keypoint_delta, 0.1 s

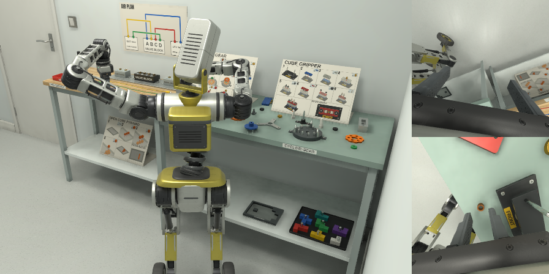R -104 725 1880, 0 100 0, 65 0 76, 32. L -494 571 1760, 0 100 0, -43 0 91, 110. Base. Camera 778, 0 43 90, 100 0 0

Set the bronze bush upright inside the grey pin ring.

R499512500500500502500500502 L500500500500500500500500500 B500500500
